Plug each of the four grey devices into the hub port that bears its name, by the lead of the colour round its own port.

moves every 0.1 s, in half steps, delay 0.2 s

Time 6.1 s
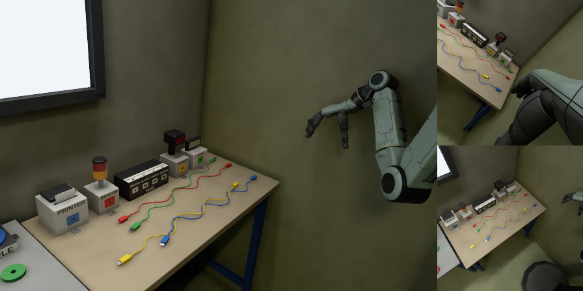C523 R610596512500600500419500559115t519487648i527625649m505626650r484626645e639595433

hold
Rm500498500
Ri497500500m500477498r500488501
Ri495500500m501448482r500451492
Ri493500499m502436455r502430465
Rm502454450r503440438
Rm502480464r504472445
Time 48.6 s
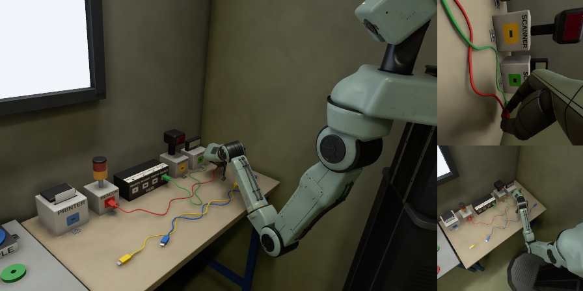C523 R516655558532566568413493549005t518538649i521570650m508553576r486551568e565661447

R454486434498466500500t502511497i502489496
R454486434498466502500t502513496i502488496
R454490434498466502500t502515496i502486495
R452492432500466500500t502517495i502484494
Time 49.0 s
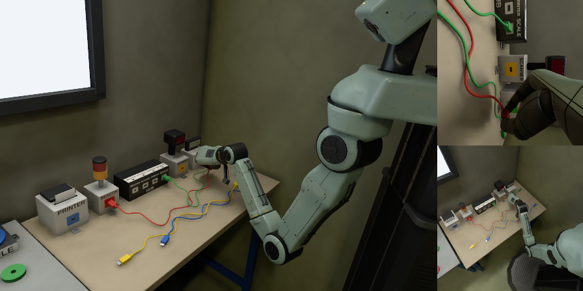C523 R505652544514566574403493525005t518538649i522570650m508554575r486552567e568663442

R450494430500466500500t503518495i502483494
R449496428498466500500
R447496429498466500500
R447498429498464500500
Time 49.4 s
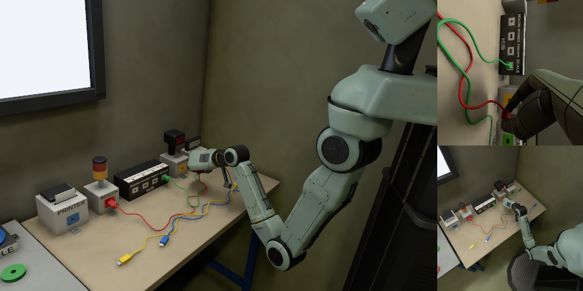C523 R493650528495566575400493500004t517539648i522570650m508554575r486552567e569664437

R449500428498464502500
R447498429498466502500
R447498429498466500500
R447498429500464500500
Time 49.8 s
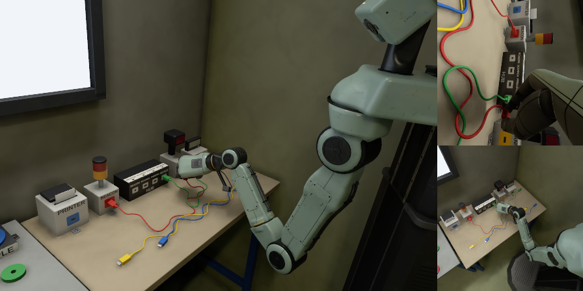C523 R481650512475566571404492474004t518539648i522570650m508554575r486552567e569664435

R448498431500464500500
R448498433498466500500
R448498433498466502500
R447500437498466502500
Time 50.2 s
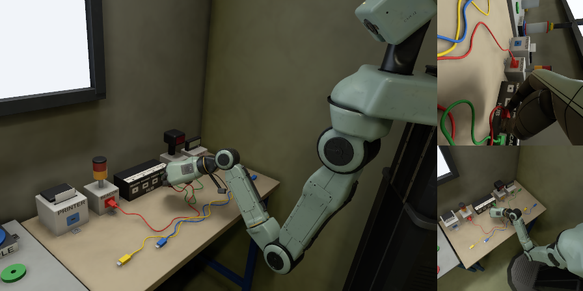C523 R469649496458566562414493449004t518539648i522570650m508554575r486552567e567664434

R448504447498468500500
R453510470498470500500
R459516496500476500500
R464520515500480500500
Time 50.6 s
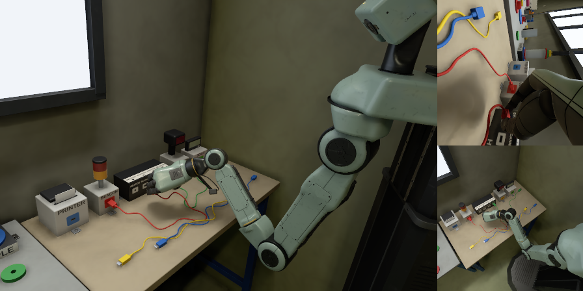C523 R456650483443566550429492430004t518539648i522570650m508554575r486552567e562663436

R471522520498484500500
R484512514498492502500
R495504505t504512497i502488496
R500498500500500500500t503510497i501490496
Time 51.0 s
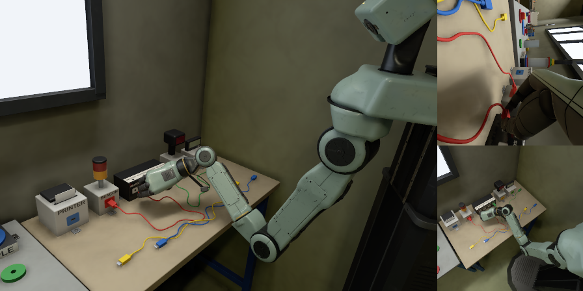C523 R449654485437566541440492421004t518539648i522570650m508554575r486552567e557660441

Rt503508498i501492498
R500500500t502508498
hold
R500500500
